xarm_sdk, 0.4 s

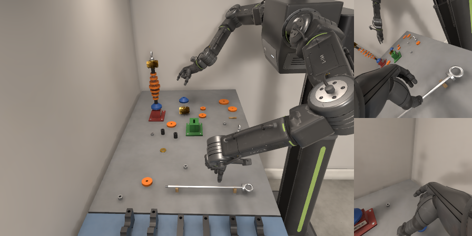R 480 -346 149, 50 29 -82, 50 -87 0, 51, tips 13 -4 104, 13 83 105, 5 37 63, -9 34 55, -18 33 50. L 333 328 74, 0 -1 -100, -1 100 -1, 28, tips 13 -19 104, 20 -59 105, 5 -59 105, -9 -34 56, -18 -33 50. Base. Camera 412 975 663, 7 -87 -49, -100 -5 -4
right.set_servo_cartesian([479.9, -346.4, 149.5, -179.9, -35.1, 29.9])
right.set_gripper_position(542)
right.move_thumb(12.9, -4.3, 104.3)
right.move_index(12.7, 82.8, 104.9)
right.move_middle(5.3, 36.6, 62.9)
right.move_ring(-8.7, 33.7, 55.4)
right.move_little(-18.4, 32.6, 50.4)
left.set_servo_cartesian([332.9, 328.1, 74.4, -179.6, 0.2, -179.6])
left.set_gripper_position(293)
left.move_thumb(12.9, -18.9, 104.1)
left.move_index(19.6, -59.4, 105.4)
left.move_middle(5.4, -59.1, 105.1)
left.move_ring(-8.6, -33.5, 55.5)
left.move_little(-18.3, -32.8, 50.4)
base.move(0.0, 0.0, 0.0)

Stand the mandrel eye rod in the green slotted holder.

right.set_servo_cartesian([445.1, -410.9, 68.8, -179.9, -35.0, 29.9])
right.set_gripper_position(547)
right.move_thumb(12.7, -4.6, 104.5)
right.move_middle(5.4, 36.5, 62.7)
right.move_ring(-8.7, 34.4, 55.7)
right.move_little(-18.1, 32.7, 50.3)
left.set_servo_cartesian([330.9, 328.5, 67.4, -179.8, 0.2, -180.2])
left.set_gripper_position(295)
left.move_thumb(12.4, -18.8, 104.2)
left.move_index(19.6, -59.6, 105.4)
left.move_middle(5.4, -59.3, 105.1)
left.move_ring(-8.6, -33.6, 55.8)
left.move_little(-18.1, -32.8, 50.5)
base.move(0.0, 0.1, 0.0)
